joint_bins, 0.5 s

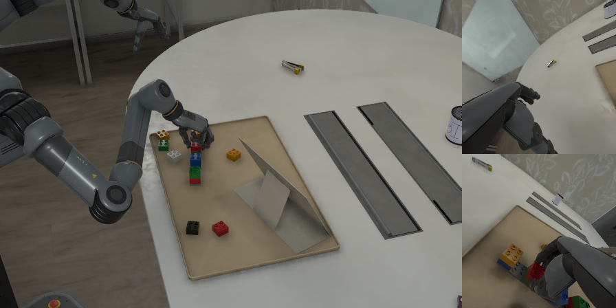R joints 6 56 -11 127 23 -100 75, 506 -372 1109, 1 1 -100, 71 -70 0, 25, tips 17 27 123, 25 68 124, 6 68 124, -14 43 57. L joints 99 32 -62 73 -114 89 -120, 599 -82 1313, 0 0 -100, -100 0 0, 96, tips 17 13 122, 29 -106 123, 6 -107 125, -18 -107 121. Torso joints 800. Camera -498 -1458 2225, 57 54 -62, 68 -73 0

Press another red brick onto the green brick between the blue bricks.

130 129 131 131 131 122 127 77 124 98 140 130 145 133 128 144 134 128 128 128 128 130 128 131 128 129 129 255 128 128 128 128 128 128 128 128 128 128 128 128 128
